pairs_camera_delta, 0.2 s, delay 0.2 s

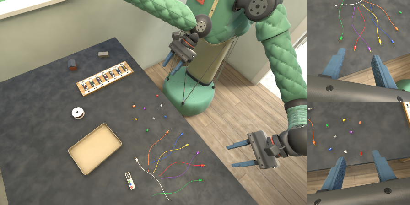R 70 -155 751, -55 70 46, -61 -71 36, 50. L 282 190 588, -71 40 58, -10 -87 48, 50. Camera 742, 3 -51 -86

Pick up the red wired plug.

R: position x=+7 y=+27 z=+29 rotation rx=-2.2 ry=+6.0 rz=+7.8 | L: position x=-7 y=+8 z=+5 rotation rx=-1.3 ry=+2.7 rz=+0.1
